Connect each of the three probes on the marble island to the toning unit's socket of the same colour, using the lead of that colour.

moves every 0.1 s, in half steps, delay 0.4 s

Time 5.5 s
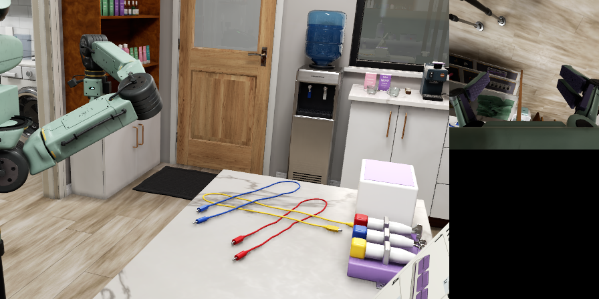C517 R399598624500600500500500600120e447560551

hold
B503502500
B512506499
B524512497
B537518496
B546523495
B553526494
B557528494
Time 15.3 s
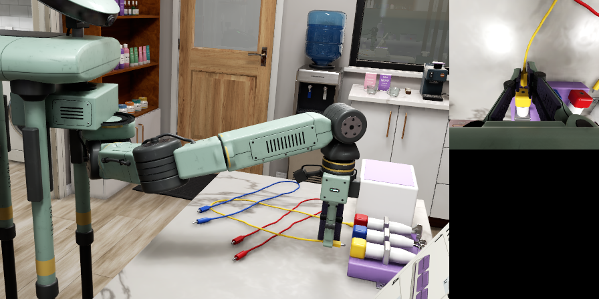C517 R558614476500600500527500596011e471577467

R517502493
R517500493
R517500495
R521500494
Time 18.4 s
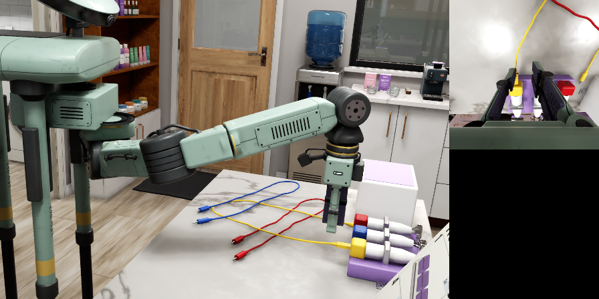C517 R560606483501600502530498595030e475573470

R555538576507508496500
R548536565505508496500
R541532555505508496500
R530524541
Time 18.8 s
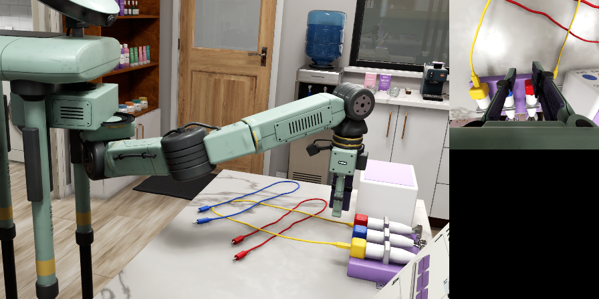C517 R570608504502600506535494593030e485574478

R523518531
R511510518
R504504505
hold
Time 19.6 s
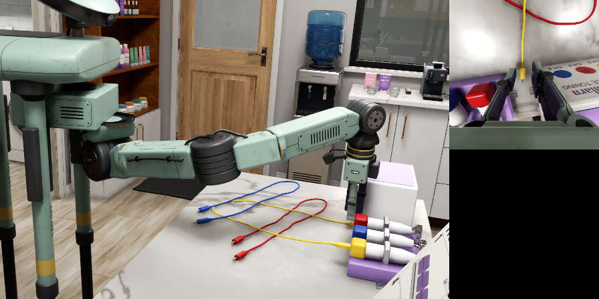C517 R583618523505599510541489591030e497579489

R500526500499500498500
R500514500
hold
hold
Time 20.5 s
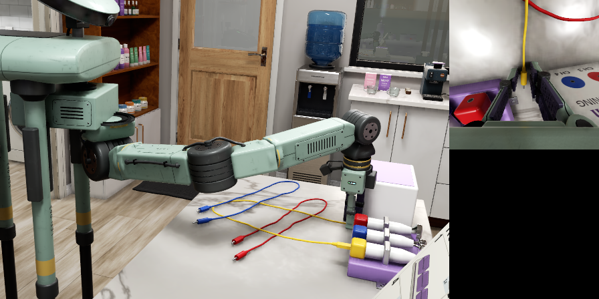C517 R584625523508599509541488590022e496582486

hold
hold
hold
hold
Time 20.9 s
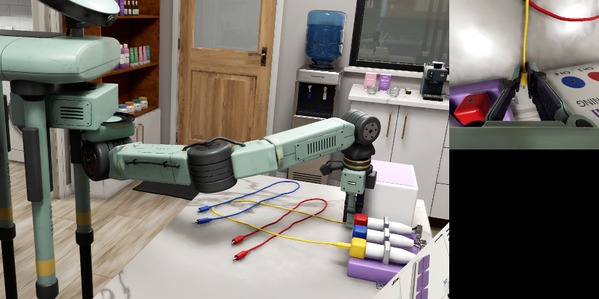C517 R584625523508599509541488590012e496582486

hold
R485480504
R468458513498498501500
R455436532496496501500
R453434553497494503500
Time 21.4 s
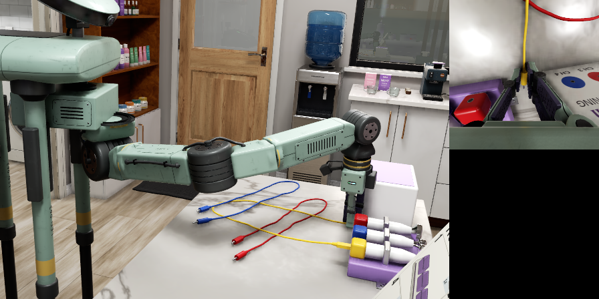C517 R584625523508599509541488590011e496582486

R458444585495492504500
R468462609493492504500
R483480623493492504500
R494492626495490504500
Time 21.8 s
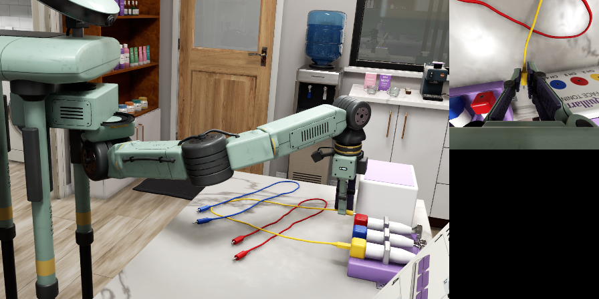C517 R577616527508599508539490591011e493578484

R509504612495492504500
R523510597494492502500
R542520554496494501500
R555524509496494501500
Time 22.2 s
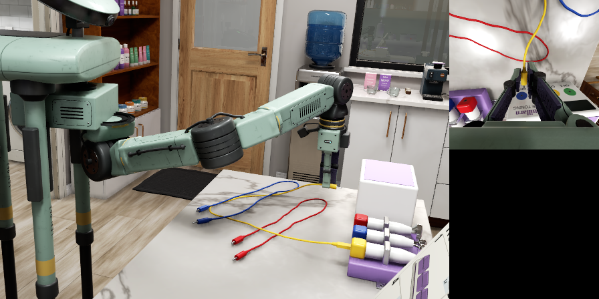C517 R571609550505600503534495594011e498571493

R552522485
R537516485499498498500
R521508492
hold
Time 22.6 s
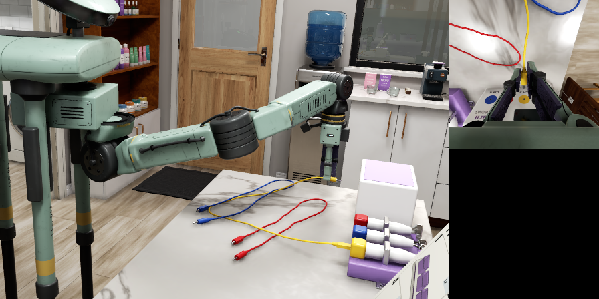C517 R577611566502600500529500596011e507571509

hold
hold
R499500498
hold
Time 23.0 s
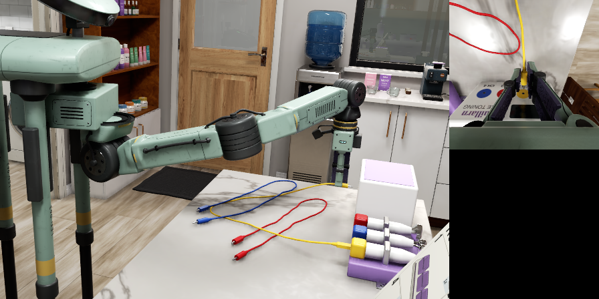C517 R584614564503600499528500596011e510573514

R499500498
R499500498
hold
hold
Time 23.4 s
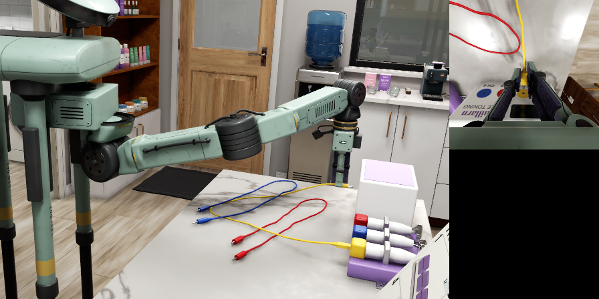C517 R584614564503600499528500596011e510573514

R508500498
R515498496500502500500
R519500495
R517500495
R521500494
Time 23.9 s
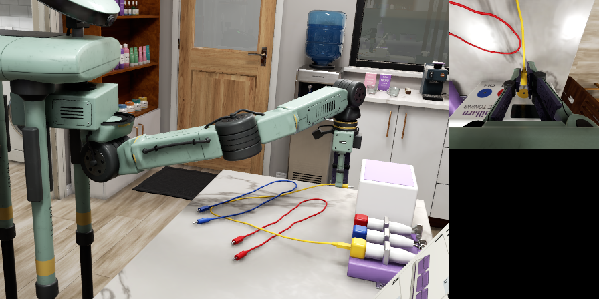C517 R584614564503600499528500596011e509573514

R525500493
R526500490
R523500492
R521500492
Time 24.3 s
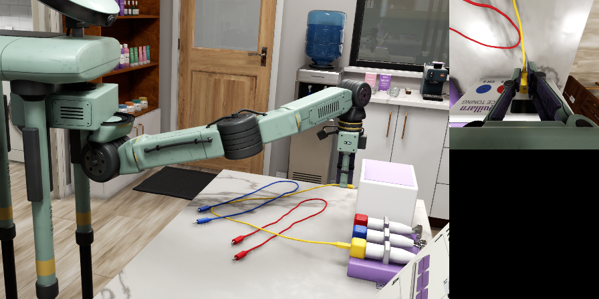C517 R587614563503600499528500596011e511573517

R513500494
R503500497
R496500499
R496500499
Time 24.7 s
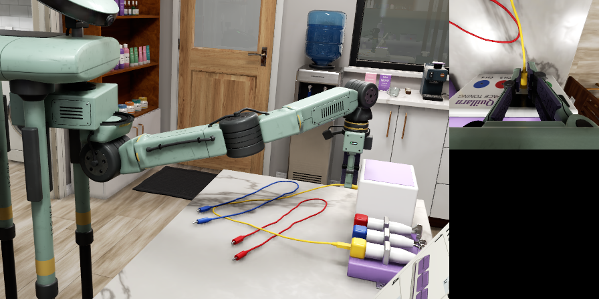C517 R590614562501600500528500596011e512574521

R496500499
hold
hold
R496500499500500500515
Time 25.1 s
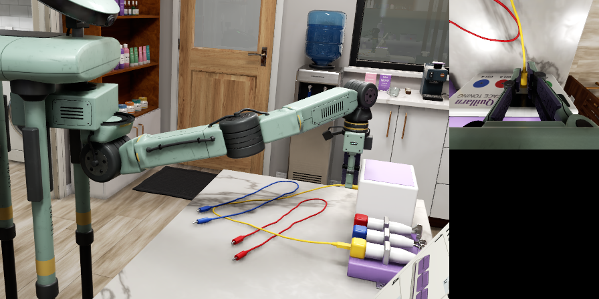C517 R590614562503600499528500596011e511574520

hold
hold
R500500500
hold
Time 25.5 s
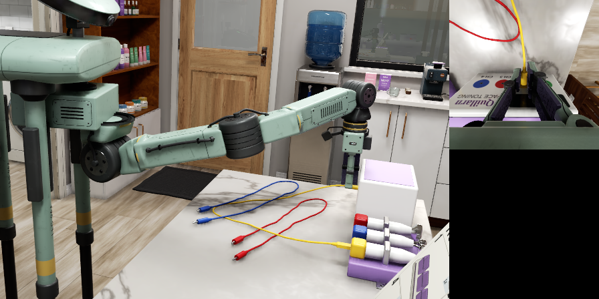C517 R590614562503600499528500596012e511574519

hold
hold
hold
hold
hold
